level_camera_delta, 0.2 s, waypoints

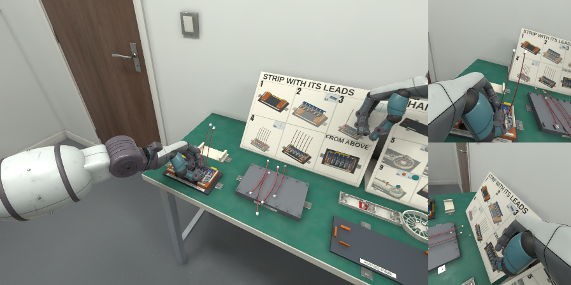R 438 334 481, -22 95 -22, -22 17 96, 14, tips 21 40 153, 30 75 154, 6 75 154. L -43 493 482, 70 71 -11, -16 0 -99, 2, tips 24 -42 133, 27 -75 135, 9 -54 93. Base. Camera 531, 0 61 79, 100 0 0

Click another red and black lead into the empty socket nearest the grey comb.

R500500500500500500499t500500500i500501500m500500500 L497501498500500500498t500496500i501505500m500500500 B500500500
